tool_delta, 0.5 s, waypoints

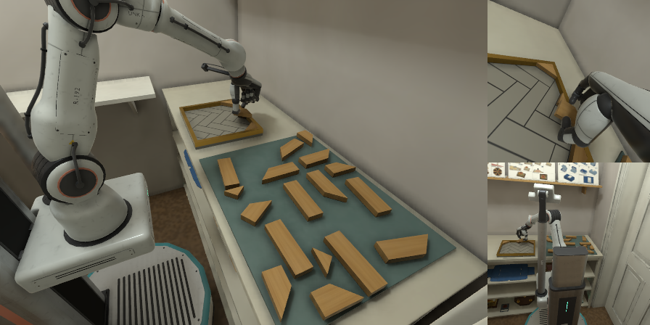R -12 427 927, -1 100 0, 39 0 92, 22, tips 24 37 155, 24 95 157, 9 64 89, -15 61 79, -31 60 72. Base. Camera 1326, 0 61 79, 100 0 0

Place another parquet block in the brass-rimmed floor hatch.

R500500503499501500485t501515495i502486495m500500500r500500500l501500500 B500500500
